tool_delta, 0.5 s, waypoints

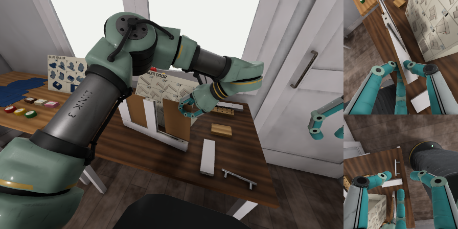R 351 210 182, 0 100 0, -84 0 -54, 45, tips 0 -31 146, 27 16 146, -26 15 146. L 44 297 407, -61 71 35, 46 -5 89, 1, tips 0 14 146, 5 -2 145, -5 -2 144. Base. Head 16 38. Camera 548, 0 62 79, 100 0 0

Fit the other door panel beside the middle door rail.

R500500500500500500499i500500500m500500500 L517500537501506501519t500478487i475513479m524513481 B500500500
